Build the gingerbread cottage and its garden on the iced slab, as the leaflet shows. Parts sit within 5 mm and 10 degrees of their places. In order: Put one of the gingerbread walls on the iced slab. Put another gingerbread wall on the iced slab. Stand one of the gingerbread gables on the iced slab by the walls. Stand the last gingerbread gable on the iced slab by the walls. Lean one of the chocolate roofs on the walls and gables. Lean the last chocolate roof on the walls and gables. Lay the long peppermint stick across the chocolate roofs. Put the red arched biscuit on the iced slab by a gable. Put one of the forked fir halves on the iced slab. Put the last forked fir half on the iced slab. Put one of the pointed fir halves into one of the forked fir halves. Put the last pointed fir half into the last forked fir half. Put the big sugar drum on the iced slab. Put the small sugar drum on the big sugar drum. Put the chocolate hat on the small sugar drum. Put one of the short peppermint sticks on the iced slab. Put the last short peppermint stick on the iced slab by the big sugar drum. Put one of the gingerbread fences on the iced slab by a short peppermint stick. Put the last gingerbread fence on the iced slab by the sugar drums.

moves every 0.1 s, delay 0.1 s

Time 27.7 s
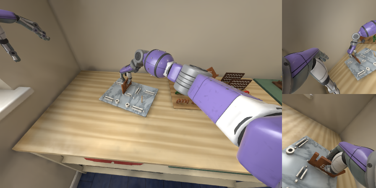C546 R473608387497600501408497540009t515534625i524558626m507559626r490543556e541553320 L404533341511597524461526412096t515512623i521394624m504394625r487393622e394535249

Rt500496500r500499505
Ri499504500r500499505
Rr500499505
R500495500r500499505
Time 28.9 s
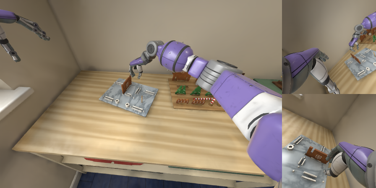C546 R492596387497600502416497554025t515526625i523567626m507567626r490541566e560549320 L404533341511597524461526412096t515512623i521394624m504394625r487393622e394535249

R554500500499513500500
R553500501499513499500
R553499501500513499500
R554499501500513500500
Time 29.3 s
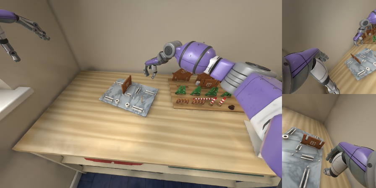C546 R512596388498600501427498568026t515526625i523567626m507567626r490541566e578548314 L404533341511597524461526412096t515512623i521394624m504394625r487393622e394535249

R554500500499513500500
R554499501499513500500e528488483
R553500501499513500500
R552499501500513500500
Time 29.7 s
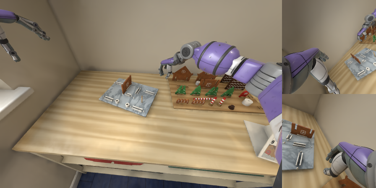C546 R538595388498600501443498582026t515526625i523567626m507567626r490541566e591544306 L404533341511597524461526412096t515512623i521394624m504394625r487393622e394535249

R554500500500513499500
R553500500500513499500
R553499501499513500500
R553499501499513500500
